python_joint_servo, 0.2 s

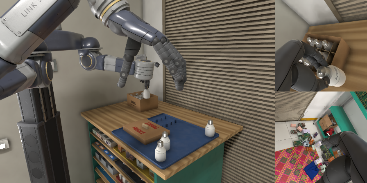R joints 67 94 -48 94 80 -98 23, 482 -344 436, 0 0 -100, 100 0 0, 96, tips 15 -12 123, 21 106 124, 4 106 125, -13 107 122, -28 104 102. L joints -5 81 88 105 -77 -58 -9, 314 569 210, -1 0 -100, 4 -100 0, 19, tips 14 -30 124, 24 -64 125, 6 -65 125, -10 -43 56, -22 -42 51. Torso joints 670. Base. Camera 540 -701 510, -22 94 -25, 98 21 -4
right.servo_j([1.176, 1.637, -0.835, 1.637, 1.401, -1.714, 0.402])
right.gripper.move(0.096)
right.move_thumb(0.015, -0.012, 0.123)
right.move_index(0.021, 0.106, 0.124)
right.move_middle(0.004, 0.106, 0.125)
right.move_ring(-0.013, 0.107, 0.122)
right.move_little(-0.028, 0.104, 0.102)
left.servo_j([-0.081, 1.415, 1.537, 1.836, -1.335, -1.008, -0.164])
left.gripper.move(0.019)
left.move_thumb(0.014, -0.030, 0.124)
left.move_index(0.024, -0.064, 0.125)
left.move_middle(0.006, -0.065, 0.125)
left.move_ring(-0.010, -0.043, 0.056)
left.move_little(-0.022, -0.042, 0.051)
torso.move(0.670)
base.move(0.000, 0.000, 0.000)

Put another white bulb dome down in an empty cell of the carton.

right.servo_j([1.176, 1.639, -0.835, 1.636, 1.402, -1.716, 0.402])
left.servo_j([0.076, 1.422, 1.538, 1.794, -1.302, -1.003, -0.218])
left.gripper.move(0.004)
left.move_thumb(0.014, -0.037, 0.122)
left.move_index(0.023, -0.061, 0.124)
left.move_middle(0.006, -0.060, 0.124)
left.move_little(-0.021, -0.042, 0.051)
torso.move(0.669)
